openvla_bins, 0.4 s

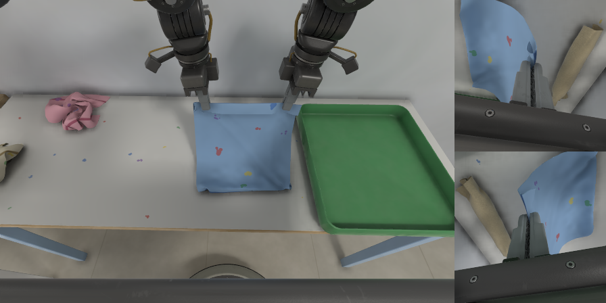R 149 -119 547, -11 57 82, -2 82 -57, 2. L -54 -120 550, 11 57 81, 2 -82 57, 2. Base. Head 0 55. Camera 567, 0 -57 -82

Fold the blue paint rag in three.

129 117 163 127 129 127 7 129 116 162 127 125 130 7 128 128 128 128 128
